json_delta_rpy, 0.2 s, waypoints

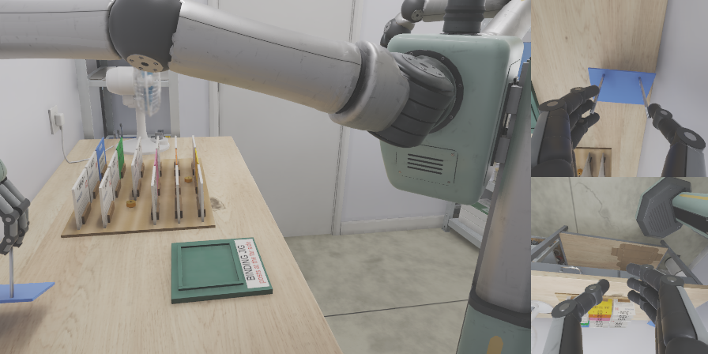R 345 -373 257, 17 30 -94, -86 51 0, 25, tips 0 -24 145, 23 19 146, 0 19 146, -23 19 146. L 572 605 164, -2 2 -100, 73 69 0, 81, tips 0 52 145, 23 -37 147, 0 -47 147, -23 -37 147. Base. Camera -96 841 485, 52 -78 -34, -83 -56 3

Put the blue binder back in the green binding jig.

{"right": {"position": {"x": 0.8, "y": -0.3, "z": -0.3}, "rotation": {"roll": 0.6, "pitch": 0.0, "yaw": -0.3}, "grip": 0.09, "thumb": {"thumb_x": 0.0, "thumb_y": 6.6, "thumb_z": -2.1}, "index": {"index_x": 0.0, "index_y": -2.1, "index_z": -1.0}, "middle": {"middle_x": 0.0, "middle_y": -2.1, "middle_z": -1.0}, "ring": {"ring_x": 0.0, "ring_y": -2.1, "ring_z": -1.0}}, "left": {"position": {"x": -13.6, "y": -25.9, "z": 2.1}, "rotation": {"roll": -0.3, "pitch": -0.1, "yaw": -6.9}, "grip": 0.51, "thumb": {"thumb_x": 0.0, "thumb_y": -4.8, "thumb_z": 0.3}, "index": {"index_x": 0.0, "index_y": -0.5, "index_z": 0.0}, "middle": {"middle_x": 0.0, "middle_y": 9.4, "middle_z": -0.3}, "ring": {"ring_x": 0.0, "ring_y": 0.2, "ring_z": 0.1}}, "base": {"forward": -0.3, "left": 1.0, "turn_left": -0.1}}
